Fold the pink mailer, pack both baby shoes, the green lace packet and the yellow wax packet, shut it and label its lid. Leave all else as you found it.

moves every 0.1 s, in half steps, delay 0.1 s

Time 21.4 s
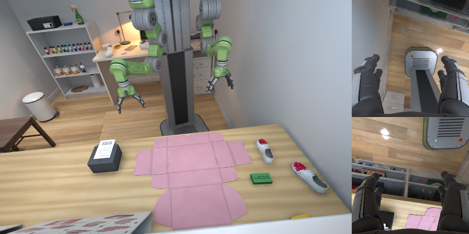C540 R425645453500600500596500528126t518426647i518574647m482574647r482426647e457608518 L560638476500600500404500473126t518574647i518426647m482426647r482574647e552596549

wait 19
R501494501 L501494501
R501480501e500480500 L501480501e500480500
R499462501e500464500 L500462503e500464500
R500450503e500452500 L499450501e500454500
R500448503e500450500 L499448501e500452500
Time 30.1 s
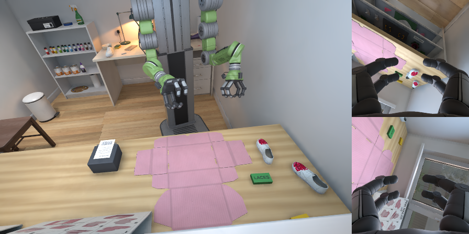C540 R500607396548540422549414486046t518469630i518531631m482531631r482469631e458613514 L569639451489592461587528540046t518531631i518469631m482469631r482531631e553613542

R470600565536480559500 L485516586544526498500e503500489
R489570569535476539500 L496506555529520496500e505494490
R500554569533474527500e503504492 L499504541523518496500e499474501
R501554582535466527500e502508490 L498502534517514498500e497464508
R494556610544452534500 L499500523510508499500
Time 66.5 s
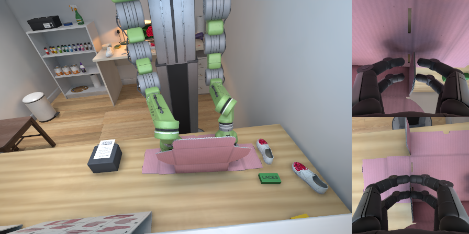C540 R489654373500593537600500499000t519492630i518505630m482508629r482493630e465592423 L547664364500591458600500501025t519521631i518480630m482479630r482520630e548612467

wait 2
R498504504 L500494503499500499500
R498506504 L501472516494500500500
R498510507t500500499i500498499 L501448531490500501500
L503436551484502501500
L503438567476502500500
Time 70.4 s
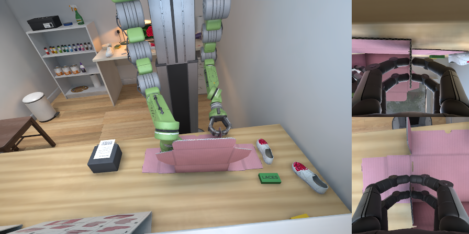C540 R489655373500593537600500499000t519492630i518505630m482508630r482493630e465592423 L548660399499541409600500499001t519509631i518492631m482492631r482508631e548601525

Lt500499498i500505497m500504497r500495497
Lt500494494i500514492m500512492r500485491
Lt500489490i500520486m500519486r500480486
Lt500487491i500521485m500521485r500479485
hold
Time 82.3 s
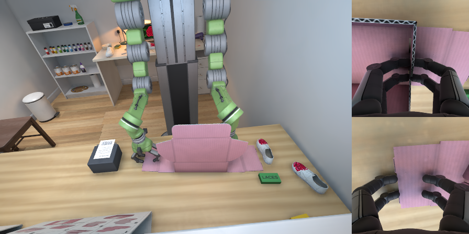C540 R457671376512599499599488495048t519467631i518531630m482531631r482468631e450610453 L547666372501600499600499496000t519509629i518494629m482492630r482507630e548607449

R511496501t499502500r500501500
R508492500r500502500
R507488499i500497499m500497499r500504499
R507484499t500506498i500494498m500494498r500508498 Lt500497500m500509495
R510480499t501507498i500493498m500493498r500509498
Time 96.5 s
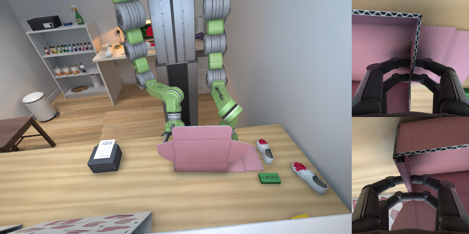C540 R491656374497582443599495487005t518486631i518507630m482510625r482498625e450611473 L547666372499600494600500497000t519509630i518494630m482493630r482507630e548608452

R497506503493500501500
R498498504491500502500t501512493i500485490m500488495r500511494
R500494503491500502500t500503498i500495497m500496498r500503498
R500494500494498503500t500499500i500500499m500500499r500500499
R501494499500494503500t500498500i500501500m500501499r500499499
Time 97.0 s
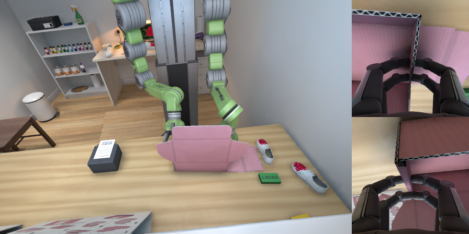C540 R491655374496578437599495488005t518486632i518507631m482510627r482498627e448612476 L547666372499600494600500497000t519509630i518494630m482493630r482507630e548608452

R501498501505494506500t500498500i500502500m500502499r500498499
R501500501512492505500t500497500i500502500m500502499r500498499
R503502500514492504500t500494499i500508500m500506501r500491501e514506480 Le500498500
R500502500510496502500t500493499i500512500m500510503r500485503
Rt500497499m500508503r500486504
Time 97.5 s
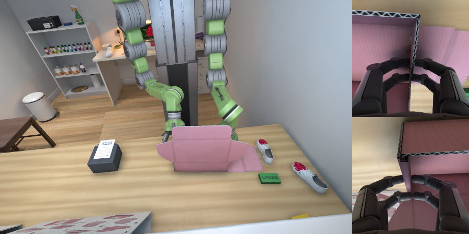C540 R491655374497582443600499494017t518480631i518513631m482515627r482492627e450612473 L547666371499600494600500497000t519509630i518494630m482493630r482507630e548608452

Rm500504503r500490503
Rr500494502
R500498503496500501500m500500501r500497501 L499502501499500499500t500497498i500507497r500491495
R498496504476504497500t501501500 L499502501494500500500
R497494508456508496500 L499502501492500500500
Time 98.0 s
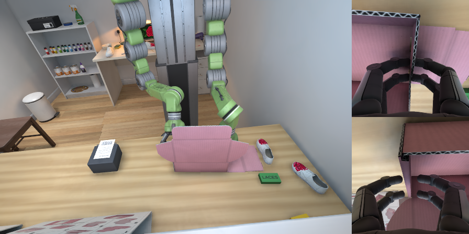C540 R491655374496581442600500494027t518478631i518521631m482521630r482479630e449612475 L547666371500600493600500497000t519509630i518494630m482493630r482507630e548608453

R495492512445510496500 L500502503490500501500
R497490511446506494500t500504500i500497500m500497500r500503500 L500502503490500501500
R498494507465502497500t500505500i500495500m500495500r500505500
Ri500495500
R501498501t500503500i500495500m500495500r500505500
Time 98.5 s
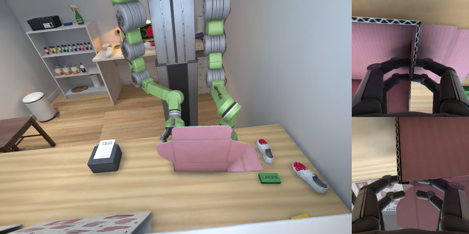C540 R490653375495555416599493489019t519483631i518518631m482518630r482482630e440613483 L547666371499599487600500497000t519509630i518494630m482493630r482507630e548609456

Rt500503500i500495500m500495500r500505500
Ri500495500m500495500r500505500 L499502501
Rt500498500i500495500m500495500r500505500
Ri500495500m500495500r500505500
Ri500495500m500495500r500505500
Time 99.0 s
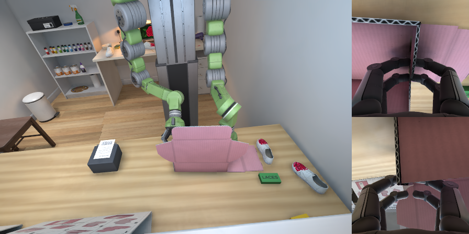C540 R490653375495554416599493489011t519484631i518511631m482511630r482489630e440612483 L547666371499599487600500497000t519509630i518494630m482493630r482507630e548609456

Ri500495500m500495500r500505500
R499500501t500502500i500499500m500499500r500501500
Rt500506498i500494496m500495497r500505497
Rt500511494i500487490m500488491r500512491
Rt500514491i500480485m500481486r500519486
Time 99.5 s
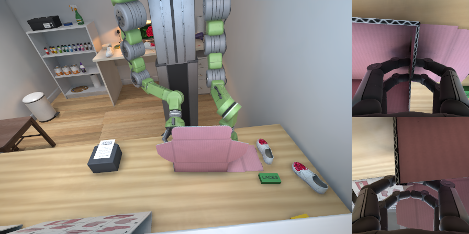C540 R490653375495554416599493489006t519486630i518508631m482506630r482494630e440613483 L547666371499599487600500497000t519509630i518494630m482493630r482507630e548609456

Ri500479484m500482486r500518486
Rt500515492i500478485m500480486r500520486
hold
R500498503499500499500i500478484
R500500500496500498500
R500500500
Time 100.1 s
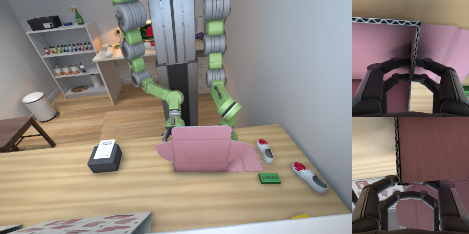C540 R490653375495554416599493490005t519487631i518508631m482505629r482495629e440612483 L547666371499599487600500497000t519509630i518494630m482493630r482507630e548609456

hold
R501502501501502499500
R500502500504502499500
hold
R500504500504500499500
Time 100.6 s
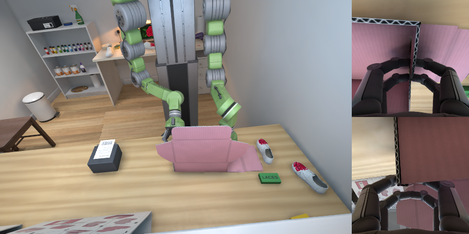C540 R490653375495555416599493489005t519487631i518508631m482505629r482495629e440612483 L547666371499599487600500497000t519509630i518494630m482493630r482507630e548609456

R500508500511502498500
R499514499519502497500
R499522499524502497500
R499528499528500499500
R500534500528500499500
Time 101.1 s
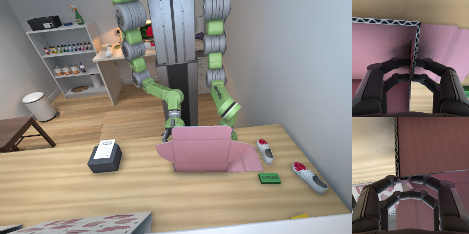C540 R490654374496565424599493488005t519487631i518508630m482505629r482495629e444612480 L547666371499599487600500497000t519509630i518494630m482493630r482507630e548609456

R497538500526500499500
R497536500523502498500
R497538500523502498500
R497540500521502500500
R496540501521502500500t499516489m500481489r500519489
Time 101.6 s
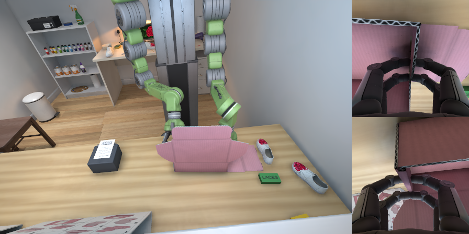C540 R491656374497578438599494488005t519486631i518507630m482505627r482494627e448612475 L547666372499599487600500497000t519509630i518494630m482493630r482507630e548609456

hold
R496540501511500501500
Lt500497499m500509495r500490494
hold
hold
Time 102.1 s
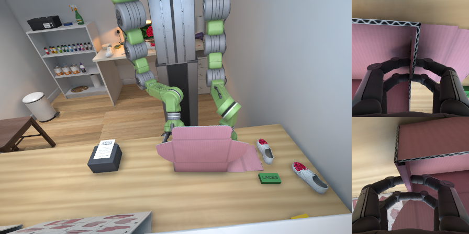C540 R491656374497581442599494487005t517486631i518507630m482505625r482494626e450612473 L547666372499599487600500497000t519509630i518494630m482493630r482507630e548609456

R497542503
R496546501510500502500
R496548501
R496548501511502501500i500479485m500482492
R497550503
hold
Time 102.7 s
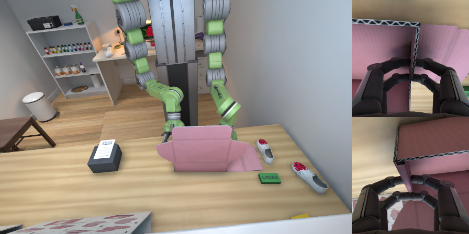C540 R491656374497582443599494486005t517486631i518507630m482506625r482494625e450612473 L547666372499599487600500497000t519509630i518494630m482493630r482507631e548609456

hold
R497552503
R497556503510500502500
R497558503
hold
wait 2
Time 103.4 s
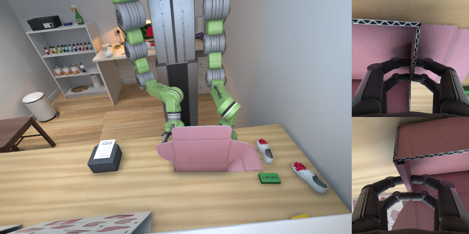C540 R491656374497583444599494487005t517486631i518507630m482506624r482494625e450612472 L546666372499599487600500497000t519509630i518494630m482493630r482507631e548609456

R497548503
R496536504507500502500
R496526504501500501500
R496514504496500501500
R497504503493500501500
R497498503491500502500t501512492i500483488m500486493r500514493
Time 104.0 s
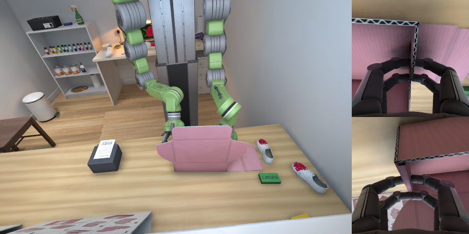C540 R490656374497580440599495487005t517487631i518507631m482506627r482495627e449612475 L547666372499599487600500497000t519509630i518495630m482493630r482507630e548609456

R500494503493500501500t500504498i500493496m500494497r500505497
R501494501494498503500t500499500i500500499m500500499r500500499
R501496501500496503500t500498500i500501500m500501499r500499499
R501500501505494506500t500498499i500502499m500502498r500498498
R500500500511492506500t500498499i500502499m500502498
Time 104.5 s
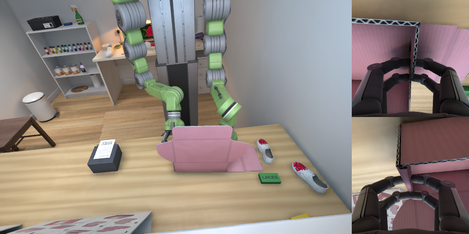C540 R490655374496579438599497490009t517484631i518509631m482507627r482493627e448612475 L547666371499599487600500497000t519509630i518495630m482493630r482507630e548609456

R500502500515492505500t500495499i500507499m500506500r500494500
Rt501493500i500512500m500511503r500489503
R501500501506498500500t501496500m500511504r500489504
Rr500492503
Rt500501500m500504502
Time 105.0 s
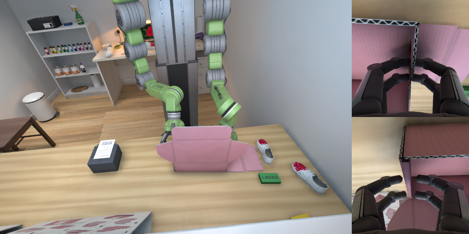C540 R491655374497583444600500494026t518478631i518520630m482518629r482482630e450612473 L547666371499599487600500497000t519509630i518495630m482493630r482507630e548609456

R499502501m500502501r500498501
hold
R499502499511500501500t500501500i500499500 Lt500498499i500503498m500505497r500495497
R499504499533500498500 L500500503t500500501i500501500m500501500r500499500
R499508496548500497500 Lt500501500i500499500m500499500r500501500
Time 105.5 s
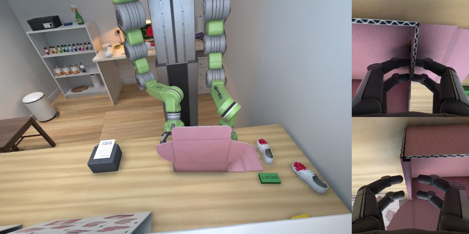C540 R490656374497588453600500494025t518479631i518521631m482520630r482480631e452612469 L547666371499599487600500497000t519509630i518494630m482492630r482507631e548609456

R499514496555500496500 Lt500502500i500498500m500498500r500502500
R500518497557500497500 L500500500t500503500i500498500m500498500r500502500
R500520497557500497500 Lt500503500i500497500m500497500r500503500
R500516500544500498500t500505500i500495500m500496501r500505500 Lt500504500i500494500m500495500r500505500
R499506501523500498500 Lt500509501i500488500m500490500r500510500
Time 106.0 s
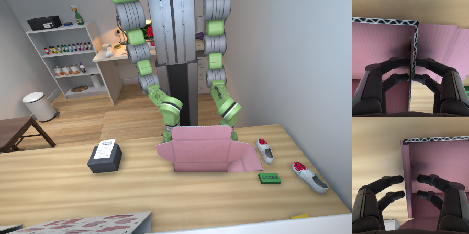C540 R491661374499600497600500494023t518481631i518519631m482520630r482481631e461606447 L547666371499599487600500497007t519514631i518490630m482489630r482511631e548609457

Ri500495500m500495500r500505500 Lt500507500i500489500m500490500r500510500
Rt500503500i500495500m500495500r500505500 Lm500493500
Ri500495500m500495500r500505500
Rt500503500i500495500m500495500r500505500
Rt500504500i500495500m500495500r500505500
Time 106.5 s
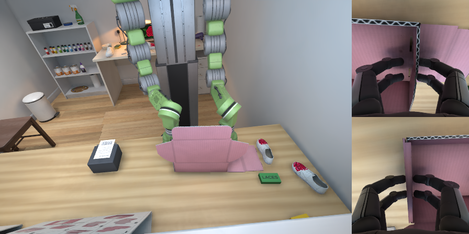C540 R490661375500600500600500494010t518486631i518512631m482512631r482488631e461605446 L547666371499599487600500497025t519521631i518480631m482479631r482521631e548609457

Rt500504500i500499500m500495500r500500499
Rt500500499i500499499m500498499r500502499
Rt500504496i500491494m500491494r500510494
Rt500510492i500483489m500483488r500518489
Rt500514491i500479486m500479485r500522485
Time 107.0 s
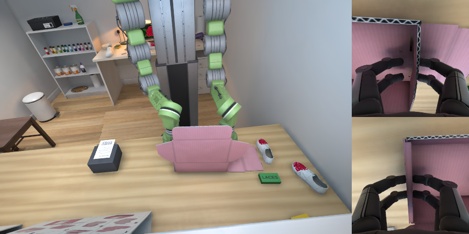C540 R490661375500600500600500494005t518489630i518510630m482510630r482489630e461605446 L547666371499599487600500497025t519521631i518479631m482479631r482521631e548609457

Rt500512492 L503480503504502499500t500504500i500496500m500496500r500504500
L507446502511502498500
R487500501500498500500 L513422499516502499500i500496500
R465500497500494500500 L513416499518502500500
R448500496500492500500 L521440511517496507500t500504500i500496500m500496500r500504500
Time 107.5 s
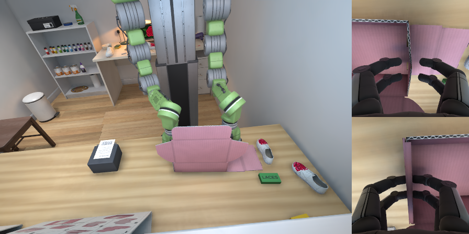C540 R488661375500600500600500496005t518489630i518510630m482510630r482489630e460605446 L549653372500600496600500495033t519525631i518475631m482475631r482525631e548605450

R441500494500492500500 L532476530509484519500t500507501i500494500m500494500r500506500
R441500494500492500500 L545518541503480521500
R442502495500490500500 L548544530499486514500t500503500
R446502497499492501500 L545556514
R451502496499492501500 L537550505m500499500
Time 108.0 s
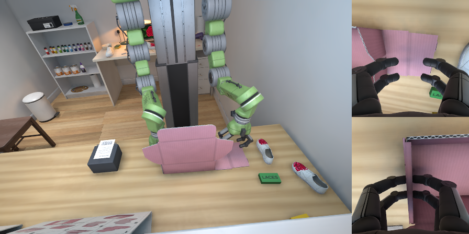C540 R473661373501600500600499504005t518489629i518510630m482510630r482489630e455606448 L559657378487599499599513506046t519531631i518469631m482470631r482531631e553606453

R462502497 L523534501
R477502499501498501500 L508514500
R491502502
hold
hold
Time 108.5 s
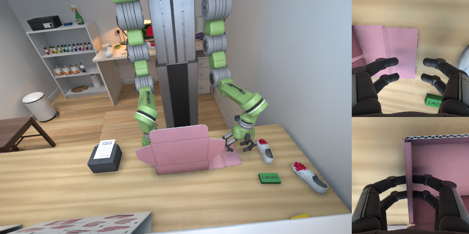C540 R468661372500600500600500506005t518489629i518510630m482510630r482489630e454606448 L562662378488599499599512506046t519531631i518469631m482469631r482531631e553607454

hold
L497520505500498500500
L495540507
L495546507
L494536503
L496522501
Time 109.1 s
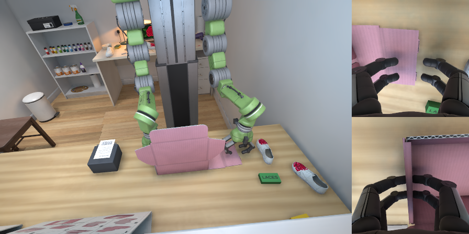C540 R468661372500600500600500506005t518489629i518510630m482510630r482489630e454606448 L561669379488599499599512507046t519531631i518469631m482469631r482531631e553608455

L494510500
L489502499
L480502502
L477502502
L480500502t499500500
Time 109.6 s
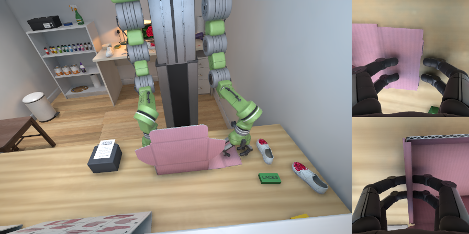C540 R468661372500600500600500506005t518489629i518510630m482510630r482489630e454606448 L558671378488599499599512507046t519531631i518469631m482469631r482531631e552609455

L486498502
L489496502r500499500
L490492501
L492488500t500496499
L492484500r500497499
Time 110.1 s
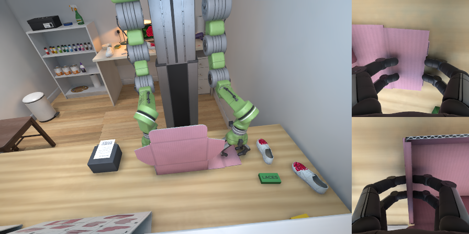C540 R468661372500600500600500506005t518489630i518509630m482510630r482489630e454606448 L556670378488599499599512507049t518534632i518469631m482469631r482534631e552608455

L490480501t501496499i500501499m500501499
L487476501t501495499i500505499m500505499r500494499
L486472499t500492499i500508498m500508498r500490498
L482470500t500492498
L477468499t500493498i500503499m500503499r500492498
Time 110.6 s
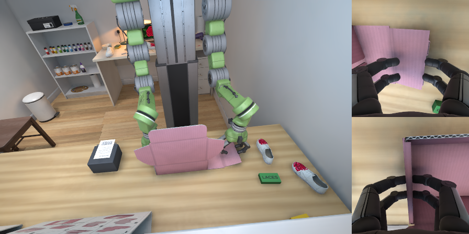C540 R467661372500600500600500506005t518489630i518509630m482510630r482489630e454606448 L555665378489599499599511507043t518534632i518475629m482474629r482532631e551608455

L475470499t500496498i500493501m500493501r500503500
L470472500t500495498m500493502
L467472500t500494498i500494502
L472476498t500492498
L504490502500498508500t500491498
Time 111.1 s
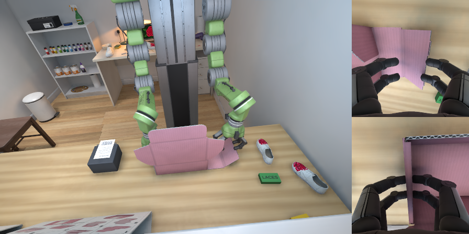C540 R467661372500600500600500506005t518489630i518509630m482510630r482489630e454606448 L550657378489599499599511506050t518535631i518470630m482470631r482531630e550606454

L544508504499498514500t500496500i500503500m500503500r500497500
L566530508501500516500t500497500i500507498m500507498r500494499
L565546506499500514500t500497499i500509497m500509497r500491498
L544556504498500510500t500495500i500503500m500503500r500497500
L521554503t500498500i500502500m500502500r500498500
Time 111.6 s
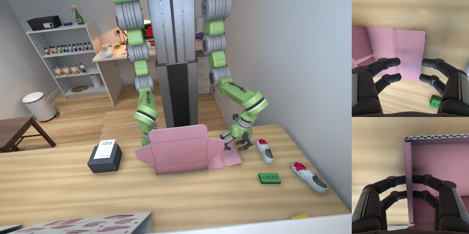C540 R468661372500600500600500506005t518489630i518509630m482510630r482489630e454606448 L561663379478597499597522507035t518527629i518476629m482477629r482525629e555607454

L491536502t500494498i500509497m500508497r500492497
L467516500t500498501i500501501m500501501r500498501
L452504497t500497500i500505499m500505499r500495499
L446498497t500500502i500496503m500496503r500502503
L442492498500500506500
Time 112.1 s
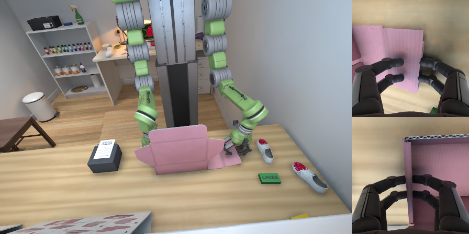C540 R467661372499600500600501506005t518488630i518508630m482509630r482488630e454606448 L557670378478598498597522507031t518527631i518480629m482481629r482527630e553608455

L439484498499500514500t500494499i500501501m500500501r500494499
L439476498499500523500t500485495i500509497m500508497r500483494
L439470498499500525500t500476491i500517492m500517492r500472489
Rt501518489i500486489m500486489r500528483 L436468498r500470489
L429470499501500510500t500480496i500504498m500505498r500478495e487504501
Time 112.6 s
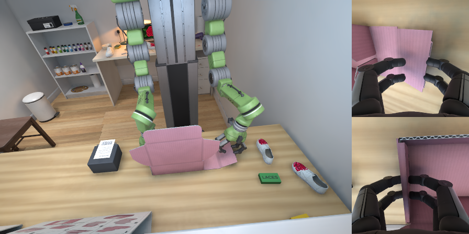C540 R467661372500600500600500506005t518484631i518505628m482505628r482484632e454606448 L546662377467594497594533507019t518525629i518490626m482489626r482524628e552607455

L449454494500500497500t500496500i500501501m500501501r500493500e488500495
L452450497500500494500t500498501i500501501m500501501r500496501
Rt500516490i500483488m500483488r500526483 L448452499501500489500t500498501i500501501m500501501r500497501
L444460497501500483500t500498501i500500502m500500502r500498501
L444470497501500483500t500499502i500500503m500500503r500499502
